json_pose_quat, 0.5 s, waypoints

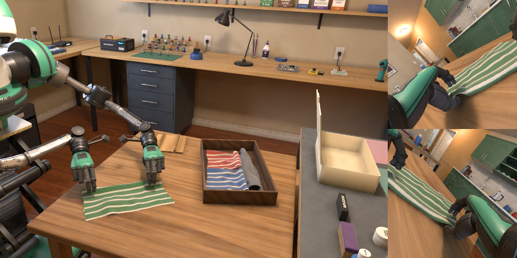R 463 36 766, 34 -30 -89, 67 -59 45, 33, tips 15 22 125, 23 70 125, 6 71 125, -10 40 66, -22 39 60. L 628 176 768, 32 -38 -87, -57 65 -49, 34, tips 15 -22 124, 23 -71 125, 6 -71 125, -10 -40 66, -22 -39 60. Base. Camera 1146 -629 1425, -36 83 -42, 91 42 4
{"right": {"position": [0.463, 0.036, 0.766], "rotation": [0.211, 0.886, 0.403, 0.095], "gripper": 0.033, "thumb": [0.015, 0.022, 0.125], "index": [0.023, 0.070, 0.125], "middle": [0.006, 0.071, 0.125], "ring": [-0.010, 0.040, 0.066], "little": [-0.022, 0.039, 0.060]}, "left": {"position": [0.628, 0.176, 0.768], "rotation": [0.085, -0.339, 0.906, -0.239], "gripper": 0.034, "thumb": [0.015, -0.022, 0.124], "index": [0.023, -0.071, 0.125], "middle": [0.006, -0.071, 0.125], "ring": [-0.010, -0.040, 0.066], "little": [-0.022, -0.039, 0.060]}, "base": [0.000, 0.000, 0.000]}

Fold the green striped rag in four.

{"right": {"position": [0.450, 0.046, 0.791], "rotation": [0.142, 0.884, 0.439, 0.071], "gripper": 0.036, "thumb": [0.015, 0.021, 0.125], "index": [0.023, 0.071, 0.125], "little": [-0.021, 0.039, 0.060]}, "left": {"position": [0.626, 0.188, 0.793], "rotation": [0.064, -0.365, 0.913, -0.173], "thumb": [0.014, -0.022, 0.124], "index": [0.024, -0.071, 0.125], "ring": [-0.010, -0.041, 0.066], "little": [-0.021, -0.039, 0.060]}}
